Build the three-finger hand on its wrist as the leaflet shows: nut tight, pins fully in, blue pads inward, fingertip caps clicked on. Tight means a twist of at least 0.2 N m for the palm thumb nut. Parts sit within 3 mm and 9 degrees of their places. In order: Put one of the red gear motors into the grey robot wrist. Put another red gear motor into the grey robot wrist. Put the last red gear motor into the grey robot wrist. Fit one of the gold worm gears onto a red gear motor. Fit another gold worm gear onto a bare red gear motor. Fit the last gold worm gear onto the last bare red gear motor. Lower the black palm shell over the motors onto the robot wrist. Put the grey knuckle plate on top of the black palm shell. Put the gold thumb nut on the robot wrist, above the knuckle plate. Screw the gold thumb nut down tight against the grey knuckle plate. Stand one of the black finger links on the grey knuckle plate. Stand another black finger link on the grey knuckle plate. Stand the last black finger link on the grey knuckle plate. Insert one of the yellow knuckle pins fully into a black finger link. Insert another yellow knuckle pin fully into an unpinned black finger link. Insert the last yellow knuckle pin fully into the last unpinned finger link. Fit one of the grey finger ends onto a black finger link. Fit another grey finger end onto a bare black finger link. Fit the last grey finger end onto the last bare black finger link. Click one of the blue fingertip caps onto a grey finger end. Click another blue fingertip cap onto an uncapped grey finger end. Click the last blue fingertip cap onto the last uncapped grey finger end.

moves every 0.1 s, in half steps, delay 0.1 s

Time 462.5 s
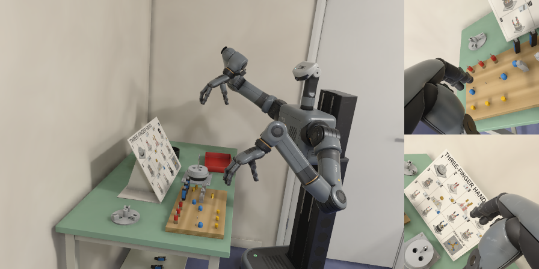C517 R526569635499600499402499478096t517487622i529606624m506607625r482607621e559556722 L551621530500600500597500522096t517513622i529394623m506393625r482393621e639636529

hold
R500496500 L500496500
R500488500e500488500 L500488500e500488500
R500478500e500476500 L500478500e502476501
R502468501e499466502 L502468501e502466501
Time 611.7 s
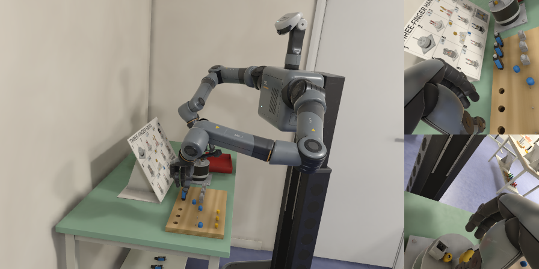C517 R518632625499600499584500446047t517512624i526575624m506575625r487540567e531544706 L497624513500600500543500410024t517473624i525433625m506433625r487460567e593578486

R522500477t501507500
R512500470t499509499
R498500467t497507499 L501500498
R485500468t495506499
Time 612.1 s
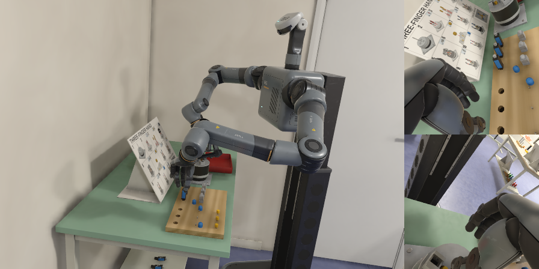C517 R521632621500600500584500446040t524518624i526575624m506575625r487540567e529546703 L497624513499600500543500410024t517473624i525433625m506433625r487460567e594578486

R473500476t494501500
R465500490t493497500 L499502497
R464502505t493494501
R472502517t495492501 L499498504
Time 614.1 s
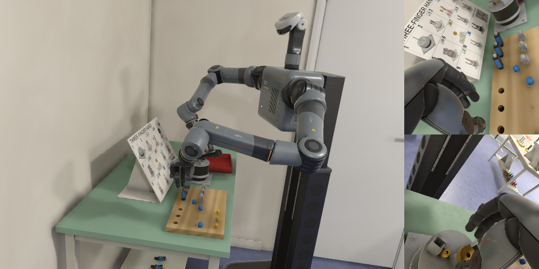C517 R516632624499600499584501446046t516513624i526575624m506575625r487540567e530545705 L497624513500600500543500410024t517473624i525433625m506433625r487460567e594578486

R525500491t501509499
R524500477t500510499
R515500467t499512499
R502500462t496511499
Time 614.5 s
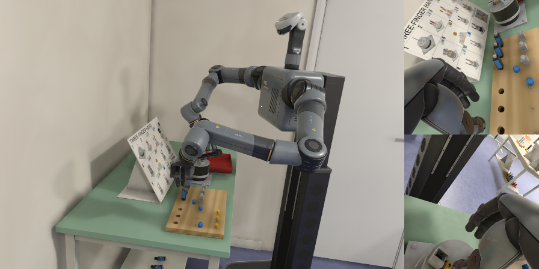C517 R521632623499600500584500446043t521516624i526575624m506575625r487540567e530546704 L497624513499600500543500410024t517473624i525433625m506433625r487460567e594578486

R486498466t494507499
R472500478t494501500
R468502494t496498500
R469502507t497495501
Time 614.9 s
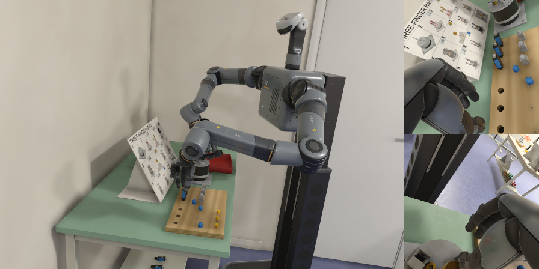C517 R518632617499600499584500446032t516527622i526575624m506575625r487540567e527548701 L497624512499600500544500410024t517473624i525433625m506433625r487460567e594578486

R480500513t499494501
R488500519t501492501
R499500523t502492501e508490512
R509500527t503495500e511486515 L499500502
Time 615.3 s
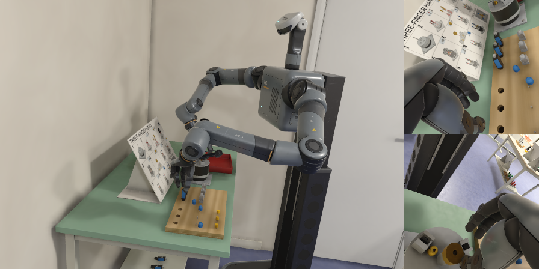C517 R514632619499600499585500447038t513521623i526575624m506575625r487540567e527547701 L497624513499600500544500410024t517473624i525433625m506433625r487460567e594578486

R517500526t505497500
R523500522t506500500
R525500514t506504500
R525500503t505506500 L503498499
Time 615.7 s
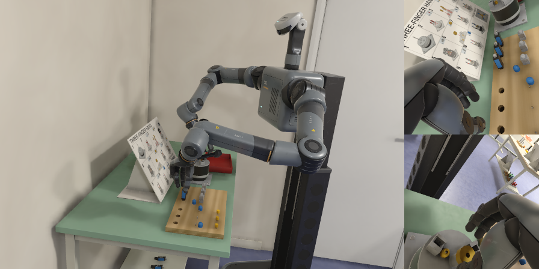C517 R516632624499600499584500447047t516512623i526575624m506575625r487540567e530545705 L497624513500600500543500410024t517473624i525433625m506433625r487460567e593578486

R524500488t503507500
R522500477t501507500
R514500469t499508500
R501500466t496508500
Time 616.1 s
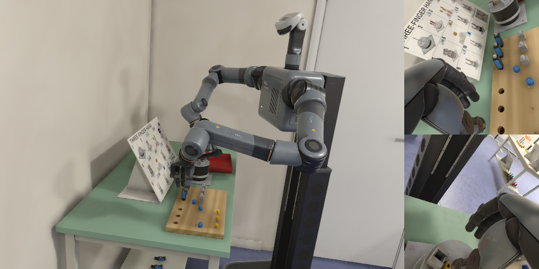C517 R521632622499600499584500446043t523516624i526575624m506575625r487540567e530546704 L497624513499600500543500410024t517473624i525433625m506433625r487460567e593578486

R485498468t495505500 L501502496
R473500476t494501500
R465502490t493497500
R464502505t493493500 L497500503
